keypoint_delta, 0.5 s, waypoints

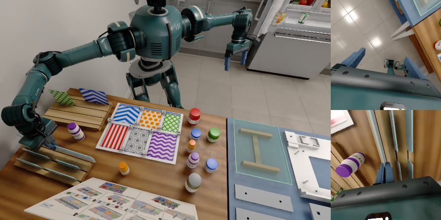R -433 622 296, 0 100 -1, -28 0 -96, 2. L 391 526 733, 15 95 -26, -86 0 -51, 110. Base. Camera 710, 3 78 62, 100 -3 0

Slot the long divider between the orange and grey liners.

R545430517498500496500500505 L501500499499500501498501502 B500500500
